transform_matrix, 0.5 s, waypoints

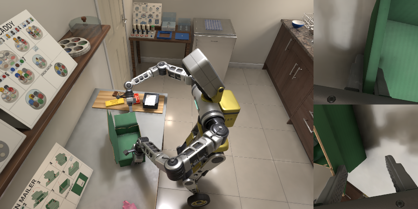R 519 -176 96, -4 67 -74, 8 -74 -67, 62. L 516 170 20, 37 6 -93, 12 -99 -1, 9. Base. Camera 416 799 1156, -6 -70 -71, -100 9 0
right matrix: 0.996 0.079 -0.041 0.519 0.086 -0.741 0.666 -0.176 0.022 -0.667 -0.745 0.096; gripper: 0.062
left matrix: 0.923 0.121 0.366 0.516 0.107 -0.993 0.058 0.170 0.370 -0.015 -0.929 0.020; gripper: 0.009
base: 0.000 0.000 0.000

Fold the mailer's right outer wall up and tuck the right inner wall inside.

right matrix: 0.981 0.175 0.089 0.535 0.061 -0.701 0.710 -0.112 0.187 -0.691 -0.698 0.096; gripper: 0.058
left matrix: 0.917 0.061 0.393 0.516 0.059 -0.998 0.019 0.164 0.394 0.006 -0.919 0.019; gripper: 0.001
base: 0.000 0.000 -0.001
